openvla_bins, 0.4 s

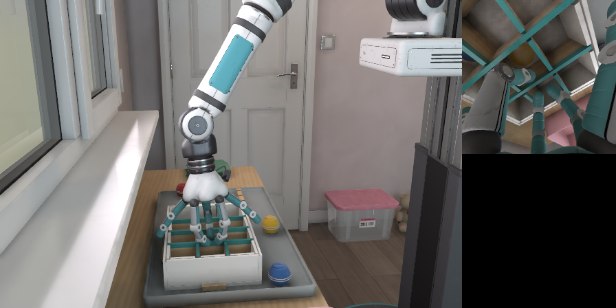R -43 184 956, 13 98 13, 11 12 -99, 26, tips 0 -23 146, 111 -36 131, 12 16 146, -13 16 146, -113 -37 128. Base. Camera 1256, -1 -96 -27

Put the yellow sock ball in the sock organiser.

134 106 130 128 128 128 52 128 131 129 128 128 128 127 127 129 129 128 128 129 128 129 128 128 128
